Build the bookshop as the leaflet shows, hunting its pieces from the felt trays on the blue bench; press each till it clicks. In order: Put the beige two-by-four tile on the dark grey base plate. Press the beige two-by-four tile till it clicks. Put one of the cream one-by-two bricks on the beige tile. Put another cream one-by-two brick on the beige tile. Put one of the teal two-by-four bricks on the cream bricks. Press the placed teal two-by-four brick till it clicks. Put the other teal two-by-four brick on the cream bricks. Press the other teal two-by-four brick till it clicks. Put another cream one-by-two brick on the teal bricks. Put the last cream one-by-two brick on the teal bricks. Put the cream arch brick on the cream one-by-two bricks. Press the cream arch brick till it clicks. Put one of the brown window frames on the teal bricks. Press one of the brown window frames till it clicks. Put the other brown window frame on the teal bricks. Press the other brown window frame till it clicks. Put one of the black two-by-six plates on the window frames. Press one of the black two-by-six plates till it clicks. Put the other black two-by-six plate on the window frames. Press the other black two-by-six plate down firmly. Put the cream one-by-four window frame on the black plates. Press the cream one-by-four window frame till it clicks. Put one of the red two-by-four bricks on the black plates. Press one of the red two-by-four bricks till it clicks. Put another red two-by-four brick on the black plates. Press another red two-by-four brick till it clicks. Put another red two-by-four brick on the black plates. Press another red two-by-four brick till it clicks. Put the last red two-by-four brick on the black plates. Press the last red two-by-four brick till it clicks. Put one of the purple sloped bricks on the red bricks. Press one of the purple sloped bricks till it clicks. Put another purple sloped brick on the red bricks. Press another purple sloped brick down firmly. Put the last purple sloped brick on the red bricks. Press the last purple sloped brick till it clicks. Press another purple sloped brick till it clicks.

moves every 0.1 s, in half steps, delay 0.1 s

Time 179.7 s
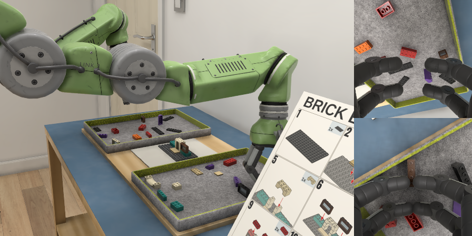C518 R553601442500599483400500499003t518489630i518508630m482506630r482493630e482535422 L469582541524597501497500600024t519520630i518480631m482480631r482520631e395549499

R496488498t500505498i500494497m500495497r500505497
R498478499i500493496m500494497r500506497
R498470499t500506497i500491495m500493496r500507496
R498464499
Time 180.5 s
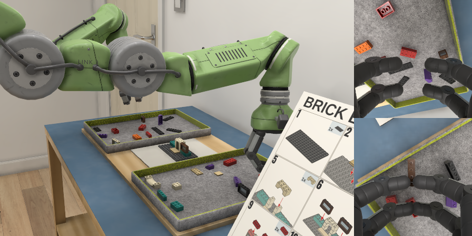C518 R553593442500599483400500500002t518490631i518508631m482506630r482494629e481533422 L469582541524597501497500600024t519520630i518480631m482480631r482520631e395549499

R485494512500496500500
R472488528500494500500
R455482549501490498500
R443476563499488497500
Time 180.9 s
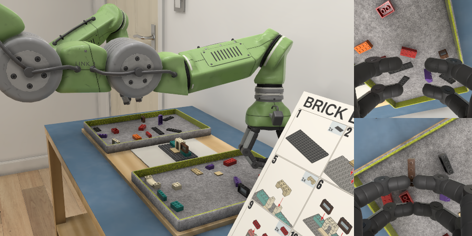C518 R550592446501599483400500497002t518490631i518508631m482506630r482494629e479533423 L469582541524597501497500600024t519520630i518480631m482480631r482520631e395549499

R429476576501484498500
R426476583500482500500
R422480586500482500500
R424482587501482498500
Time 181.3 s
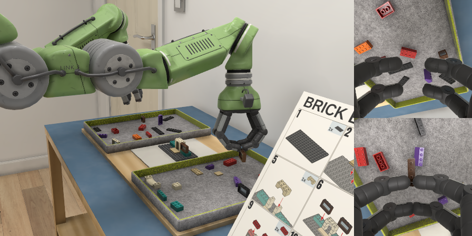C518 R536587462504598483401502485002t518490631i518508631m482506630r482494629e470534428 L469582541524597501497500600024t519520630i518480631m482480631r482520631e395549499

R422484586503482499500
R422486586503482499500
R423488584500482500500
R422492586500482500500
